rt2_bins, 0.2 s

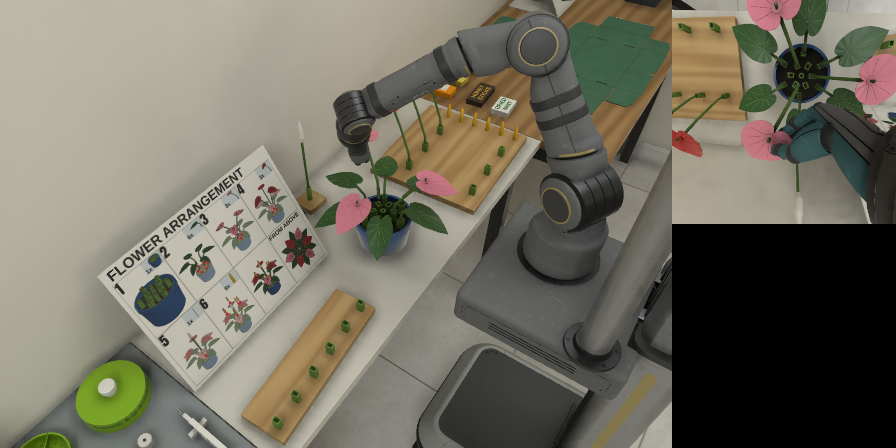R 520 10 239, 64 -67 -39, -29 26 -92, 0, tips 13 34 104, 18 44 104, 2 44 104. Base. Camera -40 738 980, 45 -51 -74, -79 -60 -7

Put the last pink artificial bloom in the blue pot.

0 128 128 128 128 128 128 255 128 128 128 128 128 128 128 128 128 128 128 128
